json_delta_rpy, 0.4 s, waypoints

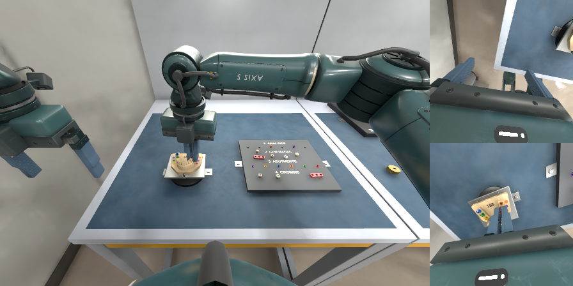R 409 56 64, 0 2 -100, -14 -99 -2, 4. L 310 277 124, 0 0 -100, 0 -100 0, 110. Base. Head 0 40. Camera 113 0 353, 77 0 -64, 0 -100 0

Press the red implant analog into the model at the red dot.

{"right": {"position": {"x": 0.1, "y": -0.1, "z": 1.5}, "rotation": {"roll": 0.2, "pitch": 0.7, "yaw": 0.0}, "grip": 0.00}, "left": {"position": {"x": 0.8, "y": 0.3, "z": -0.2}, "rotation": {"roll": 0.0, "pitch": 0.1, "yaw": 0.0}}, "base": {"forward": -0.1, "left": -0.1, "turn_left": 0.0}}
